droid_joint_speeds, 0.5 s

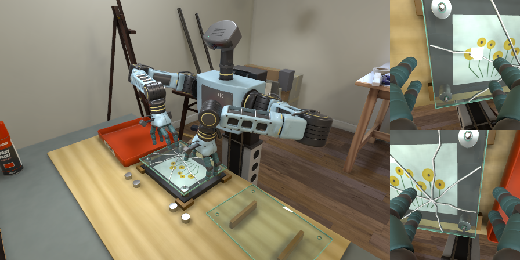R joints 109 30 -95 108 -71 78 -13, 408 -12 109, 0 20 -98, 0 -98 -20, 98, tips 18 -57 131, 19 57 131, -19 57 132, -19 -57 131. L joints 109 66 -96 119 -71 87 -36, 408 204 109, 1 -21 -98, 0 -98 21, 98, tips 19 57 131, 19 -57 131, -19 -57 131, -19 58 131. Torso joints 724. Base. Camera 871 707 613, -58 -67 -47, -74 67 -2

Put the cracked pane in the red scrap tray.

[-0.09, 0.00, -0.06, 0.02, -0.09, -0.09, -0.01, 0.12, 0.000, 0.000, 0.000, 0.000, 0.000, 0.000, 0.000, 0.000, 0.000, 0.000, 0.000, 0.000, -0.04, 0.00, -0.11, 0.03, -0.07, -0.12, -0.01, 0.12, 0.000, 0.000, 0.000, 0.000, 0.000, 0.000, 0.000, 0.000, 0.000, 0.000, 0.000, 0.000, 0.002, 0.000, 0.000, 0.000]
